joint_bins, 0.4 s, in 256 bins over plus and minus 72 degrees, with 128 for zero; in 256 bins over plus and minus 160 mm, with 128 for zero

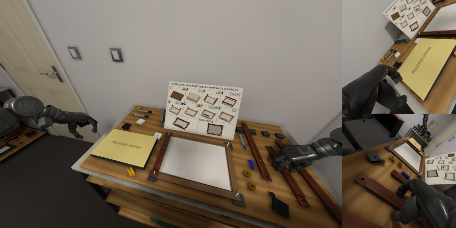R joints 51 78 -47 69 119 -87 -93, 405 -516 30, 0 0 -100, 18 98 0, 44, tips 15 18 125, 24 76 126, 7 77 126, -10 40 66, -22 39 60. L joints 83 73 -68 89 101 -65 -25, 521 397 136, 0 0 -100, -79 61 0, 40, tips 15 -19 124, 24 -74 126, 7 -74 126, -10 -40 66, -21 -39 60. Torso joints 227. Base. Head 0 30. Camera 136 -1 530, 81 0 -59, 0 -100 0

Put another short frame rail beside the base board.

128 128 128 127 128 128 128 97 128 132 128 128 124 128 128 123 128 128 128 128 128 128 128 128 128 128 128 128 128 128 105 128 128 128 128 128 128 128 128 128 128 128 128 128 128 128 128 128 128 128 128 128
